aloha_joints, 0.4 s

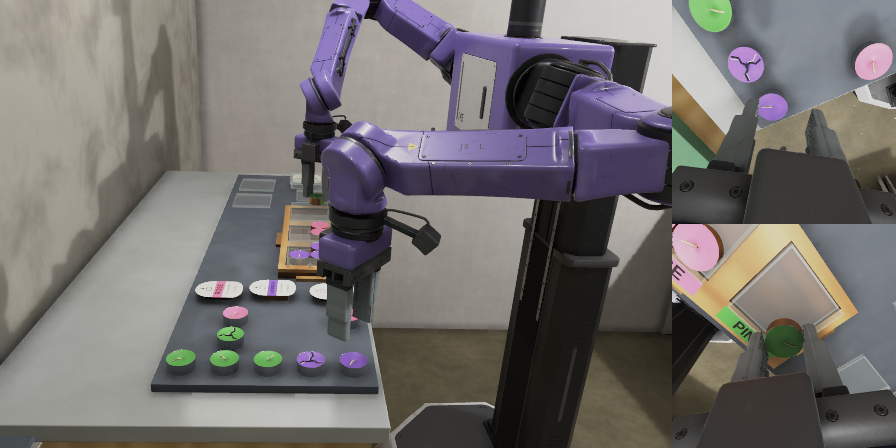R joints 127 23 44 117 -51 -61 30, 413 -95 75, 0 0 -100, 84 -54 0, 35. L joints 106 94 67 115 -63 -100 13, 401 438 76, 0 -1 -100, -64 -77 0, 46. Torso joints 738. Base. Camera 493 1081 454, -10 -93 -36, -100 9 4
[1.845, 1.634, 1.164, 2.013, -1.097, -1.750, 0.226, 0.49, 2.217, 0.410, 0.762, 2.043, -0.889, -1.057, 0.529, 0.38, 0.738, 0.000, 0.000, 0.000]

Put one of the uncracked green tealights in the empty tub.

[1.826, 1.653, 1.131, 1.981, -1.149, -1.690, 0.153, 0.49, 2.218, 0.408, 0.762, 2.045, -0.890, -1.057, 0.531, 0.35, 0.738, 0.000, 0.000, 0.000]
